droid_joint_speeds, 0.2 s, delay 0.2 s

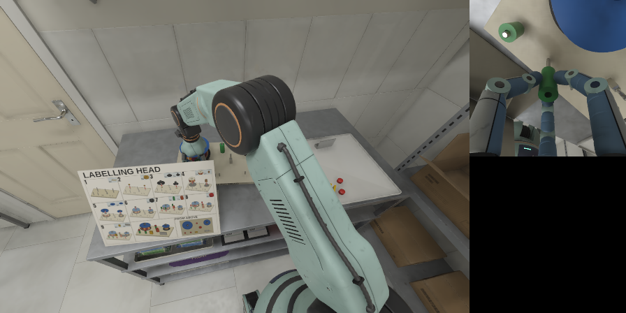R joints -24 44 79 -2 53 108, 544 245 960, 0 1 -100, 13 -99 -1, 19, tips 0 -17 146, 16 8 146, -15 9 146. Torso joints 316. Base. Head -12 50. Camera 44 194 1564, 63 -14 -76, -21 -98 0

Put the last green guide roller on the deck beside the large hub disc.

[0.00, 0.19, -0.01, 0.00, -0.18, 0.00, 0.97, 0.000, 0.000, 0.000, 0.000, 0.000, 0.000, 0.000, 0.000, 0.000, 0.000, 0.000, 0.000, 0.00, 0.00, 0.00]
